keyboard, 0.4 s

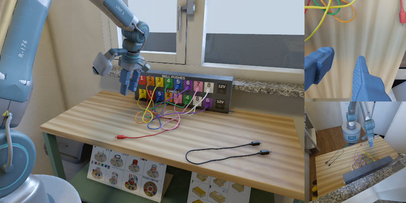R -124 316 829, -25 96 9, -63 -9 -77, 34. Base. Camera 460, -1 40 91, 100 3 0

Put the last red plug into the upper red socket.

> d1 f47 s89 k6 q25 l2
